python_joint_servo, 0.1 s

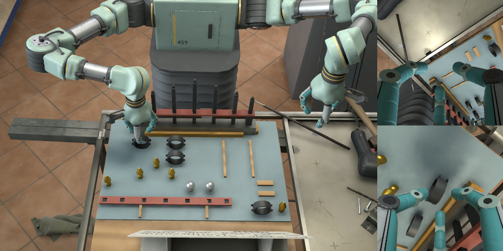R joints 100 42 -99 123 -116 101 48, 408 -168 93, 0 0 -100, -100 -2 0, 42, tips 0 -29 147, 25 14 147, -25 14 146. L joints 136 53 -122 93 -102 116 -8, 468 360 274, 0 -1 -100, 100 -4 0, 46, tips 0 31 147, 27 -16 147, -26 -16 146. Torso joints 386. Base. Camera 1276 20 1186, -64 -2 -77, -4 100 0
right.servo_j([1.752, 0.727, -1.734, 2.149, -2.024, 1.756, 0.840])
right.gripper.move(0.042)
right.move_thumb(0.000, -0.029, 0.147)
right.move_index(0.025, 0.014, 0.147)
right.move_middle(-0.025, 0.014, 0.146)
left.servo_j([2.379, 0.919, -2.138, 1.627, -1.785, 2.032, -0.131])
left.gripper.move(0.046)
left.move_thumb(0.000, 0.031, 0.147)
left.move_index(0.027, -0.016, 0.147)
left.move_middle(-0.026, -0.016, 0.146)
torso.move(0.386)
base.move(0.000, 0.000, 0.000)

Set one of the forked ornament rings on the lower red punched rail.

right.servo_j([1.710, 0.726, -1.751, 2.153, -2.064, 1.727, 0.862])
right.move_thumb(0.000, -0.030, 0.147)
right.move_index(0.025, 0.015, 0.147)
right.move_middle(-0.025, 0.014, 0.147)
left.move_index(0.026, -0.016, 0.146)
